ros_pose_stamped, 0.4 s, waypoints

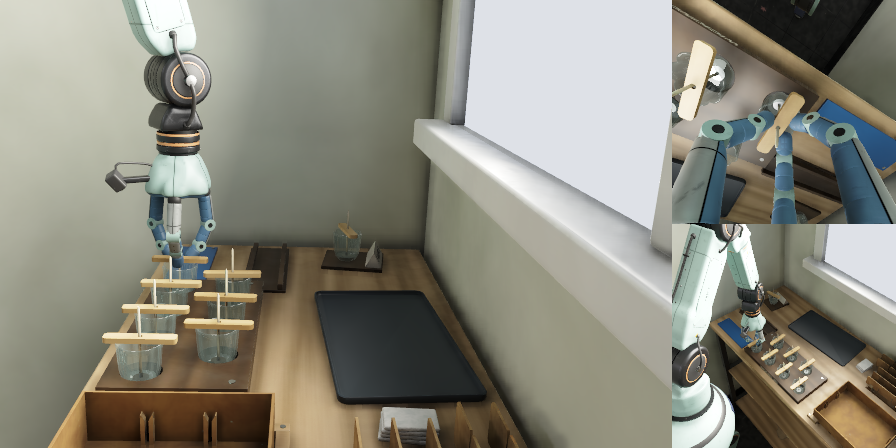R 313 142 73, -1 0 -100, 0 100 0, 16, tips 0 -20 147, 12 8 147, -12 8 148. Base. Camera 475 -847 390, 6 96 -26, 100 -5 4
pose: {position: {x: 0.3127, y: 0.1416, z: 0.0733}, orientation: {x: 0.002, y: -1.000, z: 0.000, w: 0.003}}
gripper: {position: 0.0165}
thumb: {thumb_x: 0.0000, thumb_y: -0.0197, thumb_z: 0.1470}
index: {index_x: 0.0121, index_y: 0.0078, index_z: 0.1475}
middle: {middle_x: -0.0124, middle_y: 0.0076, middle_z: 0.1478}
base: {forward: 0.0000, left: 0.0000, turn_left: 0.000}

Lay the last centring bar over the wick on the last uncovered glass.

pose: {position: {x: 0.3123, y: 0.1414, z: 0.0733}, orientation: {x: 0.002, y: -1.000, z: -0.001, w: 0.003}}
gripper: {position: 0.0187}
thumb: {thumb_x: 0.0000, thumb_y: -0.0217, thumb_z: 0.1470}
index: {index_x: 0.0141, index_y: 0.0088, index_z: 0.1475}
middle: {middle_x: -0.0114, middle_y: 0.0076, middle_z: 0.1478}
